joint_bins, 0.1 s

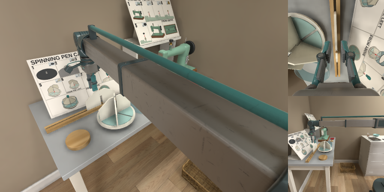R joints 8 90 276 276 0 -89 -98, 1054 -141 143, 0 0 -100, 100 0 0, 22. Torso joints 649. Base. Camera 402 121 541, 60 -57 -56, -68 -73 2

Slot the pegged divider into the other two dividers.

128 127 128 128 128 130 128 58 128 128 128 128
